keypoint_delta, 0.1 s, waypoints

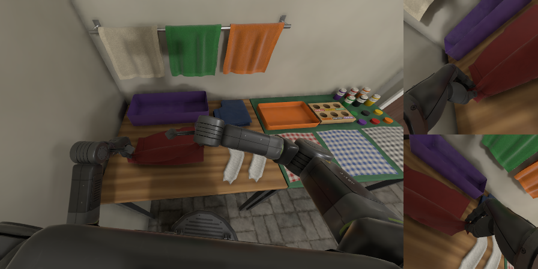R -5 475 326, 0 100 0, -7 0 100, 0, tips 16 38 125, 22 53 126, 4 51 126, -13 47 122, -28 49 109. L -326 562 317, 0 100 0, 7 0 -100, 0, tips 15 -35 125, 21 -50 126, 3 -49 125, -13 -47 122, -28 -49 110. Base. Head 5 52. Camera 1420, 0 80 61, 100 0 0

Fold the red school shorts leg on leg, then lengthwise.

R501520528499499502499499502t503537480i496478490m501490494r500501500l500500500 L500505512500500506501500497t504462481i498521490m502509495r500500500l500499500 B501500500 E502495
